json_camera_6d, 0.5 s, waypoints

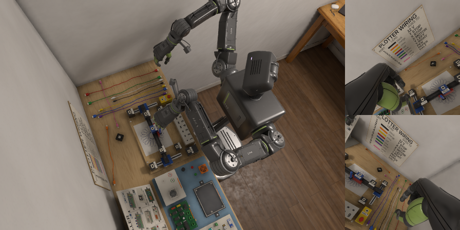R -51 -266 1237, -3 39 92, -91 38 -19, 10, tips 15 29 124, 15 65 125, 6 44 75, -10 40 66, -21 39 60. L -48 30 1120, -3 39 92, 91 -38 19, 10, tips 15 -29 124, 15 -64 125, 6 -43 74, -10 -40 66, -22 -39 60. Base. Camera 1424, 3 -38 -92
{"right": {"position": [-0.051, -0.266, 1.237], "rotation": [0.419, 0.842, -0.341, -0.908, 0.376, -0.186], "gripper": 0.010, "thumb": [0.015, 0.029, 0.124], "index": [0.015, 0.065, 0.125], "middle": [0.006, 0.044, 0.075], "ring": [-0.010, 0.040, 0.066], "little": [-0.021, 0.039, 0.060]}, "left": {"position": [-0.048, 0.030, 1.120], "rotation": [-0.419, -0.841, 0.341, 0.908, -0.377, 0.186], "gripper": 0.010, "thumb": [0.015, -0.029, 0.124], "index": [0.015, -0.064, 0.125], "middle": [0.006, -0.043, 0.074], "ring": [-0.010, -0.040, 0.066], "little": [-0.022, -0.039, 0.060]}, "base": [0.000, 0.000, 0.000]}

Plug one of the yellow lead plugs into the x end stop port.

{"right": {"position": [-0.049, -0.261, 1.232], "rotation": [0.419, 0.843, -0.336, -0.908, 0.377, -0.185], "gripper": 0.010, "thumb": [0.015, 0.029, 0.124], "index": [0.015, 0.065, 0.125], "middle": [0.007, 0.043, 0.074], "ring": [-0.010, 0.040, 0.066], "little": [-0.021, 0.038, 0.059]}, "left": {"position": [-0.046, 0.036, 1.118], "rotation": [-0.420, -0.843, 0.336, 0.907, -0.378, 0.185], "gripper": 0.010, "thumb": [0.015, -0.029, 0.125], "index": [0.015, -0.065, 0.125], "middle": [0.006, -0.043, 0.073], "ring": [-0.010, -0.040, 0.067], "little": [-0.021, -0.039, 0.060]}, "base": [0.000, 0.000, 0.000]}
